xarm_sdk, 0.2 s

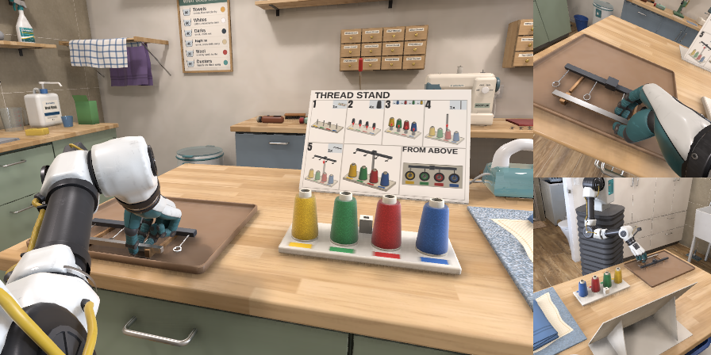R 480 -311 23, 17 30 -94, 86 -51 0, 13, tips 15 32 124, 24 61 125, 6 61 125, -10 40 66, -21 39 59. Base. Camera -147 -407 317, 94 -22 -28, -23 -97 -2
arm.set_servo_cartesian([479.8, -310.8, 22.7, -179.8, -19.9, 59.5])
arm.set_gripper_position(119)
arm.move_thumb(15.5, 32.3, 124.0)
arm.move_index(23.9, 60.6, 125.4)
arm.move_middle(6.1, 61.0, 125.0)
arm.move_ring(-9.8, 39.9, 65.7)
arm.move_little(-21.3, 39.4, 59.2)
base.move(0.0, 0.0, 0.0)

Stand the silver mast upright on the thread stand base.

arm.set_servo_cartesian([479.5, -310.8, 22.4, -179.7, -19.9, 59.5])
arm.set_gripper_position(63)
arm.move_thumb(15.5, 35.3, 124.0)
arm.move_index(23.9, 55.6, 125.3)
arm.move_middle(6.1, 56.9, 125.0)
arm.move_ring(-9.8, 39.9, 65.8)
arm.move_little(-21.1, 39.4, 59.4)
